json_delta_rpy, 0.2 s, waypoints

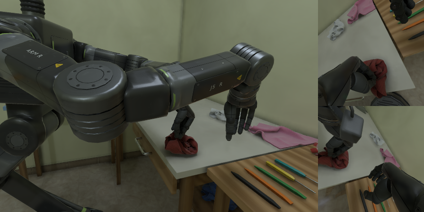R 608 -240 937, 0 0 -100, 53 85 0, 37, tips 15 21 124, 21 73 125, 4 73 125, -12 73 122, -28 75 109. L 496 -105 870, -27 -14 -95, -83 -46 30, 0, tips 14 -37 123, 21 -47 124, 3 -46 125, -13 -47 122, -27 -49 109. Base. Camera 335 -689 1139, 14 96 -26, 99 -13 4

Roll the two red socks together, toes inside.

{"right": {"position": {"x": -0.1, "y": 0.0, "z": 0.3}, "thumb": {"thumb_x": 0.0, "thumb_y": 0.1, "thumb_z": 0.0}, "index": {"index_x": 0.0, "index_y": 0.1, "index_z": 0.0}, "middle": {"middle_x": 0.4, "middle_y": -0.8, "middle_z": -0.3}, "ring": {"ring_x": 0.3, "ring_y": -0.5, "ring_z": -0.4}, "little": {"little_x": 0.2, "little_y": 0.4, "little_z": 0.4}}, "left": {"position": {"x": 8.1, "y": 5.0, "z": 2.4}, "rotation": {"roll": -3.0, "pitch": 4.9, "yaw": -0.1}, "thumb": {"thumb_x": 5.3, "thumb_y": -29.1, "thumb_z": -13.9}, "index": {"index_x": -1.6, "index_y": 16.4, "index_z": -8.1}, "middle": {"middle_x": 2.1, "middle_y": 8.0, "middle_z": -4.4}, "ring": {"ring_x": 0.0, "ring_y": 0.1, "ring_z": 0.0}, "little": {"little_x": 0.1, "little_y": 0.0, "little_z": 0.0}}, "base": {"forward": 0.2, "left": 0.1, "turn_left": 0.0}}
